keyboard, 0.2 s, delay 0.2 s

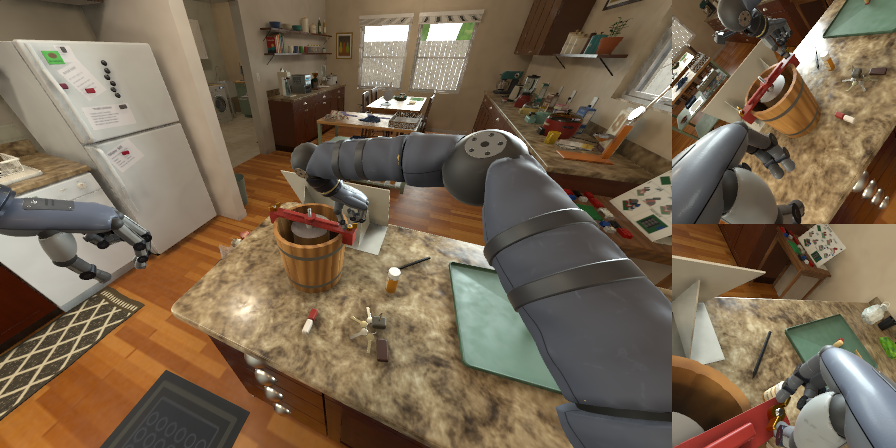R 38 376 495, -1 100 1, 96 0 27, 8, tips 7 31 123, 17 63 125, 7 44 72, -10 41 64, -21 40 58. L -343 272 242, 0 100 0, -70 0 -71, 30, tips 15 -24 124, 24 -69 125, 6 -69 125, -10 -40 66, -21 -39 59. Base. Camera 1516, 0 61 79, 100 0 0

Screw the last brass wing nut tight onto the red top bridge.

R> a1 f1 s2 q12 z3 thumb 0 -3 0 index 0 3 0 ring 0 0 1 L> x1
